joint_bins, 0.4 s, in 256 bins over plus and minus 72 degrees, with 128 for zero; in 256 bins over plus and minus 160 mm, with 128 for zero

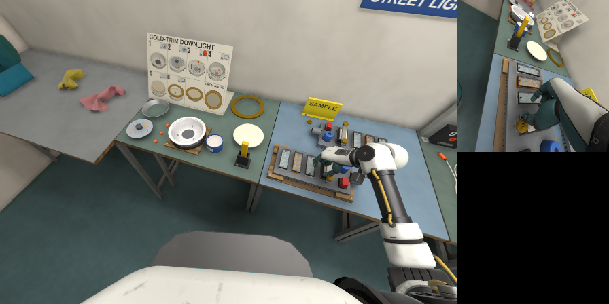R joints 6 36 101 60 -75 -38, 441 -333 81, 0 0 -100, 70 71 0, 14, tips 21 29 123, 15 71 126, 7 43 74, -10 40 66, -21 40 59. Torso joints 437. Base. Camera 63 2 709, 57 4 -82, 7 -100 0

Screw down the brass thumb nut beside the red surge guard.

129 132 123 133 129 125 54 124 125 128 128 128 128 128 128 128 128 128 128 128 128 128 128 128 128 128
